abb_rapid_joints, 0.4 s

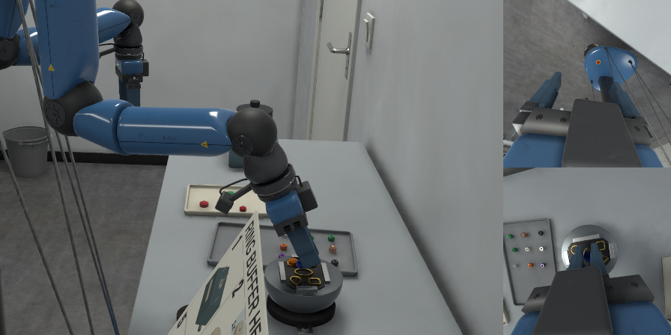R joints 45 -6 106 12 -75 -26, 400 -469 959, 43 -14 -89, -32 -95 0, 16. L joints 22 -25 129 0 -104 -22, 263 288 982, 0 0 -100, 0 -100 0, 94. Torso joints 845. Base. Camera -38 -1316 1486, 34 86 -37, 94 -35 5
T_ROB_R: MoveAbsJ [44.5,-6.4,105.5,11.9,-75.1,-26.4], vmax, fine, tool0;
T_ROB_R: g_MoveTo 16.4;
T_ROB_L: MoveAbsJ [21.6,-25.2,129.1,0.0,-103.8,-21.6], vmax, fine, tool0;
T_ROB_L: g_MoveTo 94.0;
Set_torso [845.0];
Set_base [0.0,0.0,0.0];

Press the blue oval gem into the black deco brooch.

T_ROB_R: MoveAbsJ [44.5,-6.4,104.2,12.0,-73.8,-26.7], vmax, fine, tool0;
T_ROB_R: g_MoveTo 0.5;
Set_base [0.1,-0.1,0.0];
